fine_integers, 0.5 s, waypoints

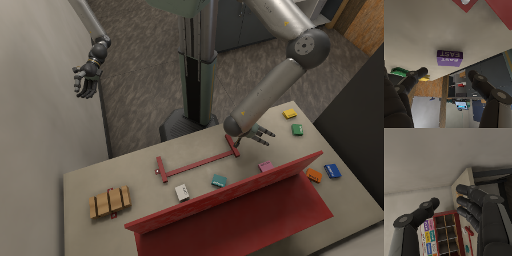R 500 -252 175, 93 33 -18, -16 -7 -98, 30, tips 0 -24 144, 23 23 146, 0 23 147, -23 23 147. L 205 474 60, -61 8 -78, -14 -99 0, 72, tips 0 45 145, 23 -102 129, 0 -44 147, -23 -103 129. Base. Camera 764 523 858, -44 -30 -85, -52 85 -2
50002,-25206,17545,-15064,10505,-8870,2960,0,-2427,14441,2303,2276,14629,0,2302,14659,-2303,2284,14654,20457,47444,6008,-29200,2095,10161,7170,0,4548,14527,2303,-10216,12939,0,-4392,14679,-2303,-10257,12883,0,0,0

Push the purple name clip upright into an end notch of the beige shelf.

49989,-25161,17572,-15057,10500,-8871,3011,0,-2464,14465,2303,2311,14636,0,2372,14677,-2303,2249,14645,19737,47341,2225,-29195,2058,10109,5575,0,3823,14528,2303,-10209,12947,0,-3437,14680,-2303,-10254,12924,-2,-1,-4
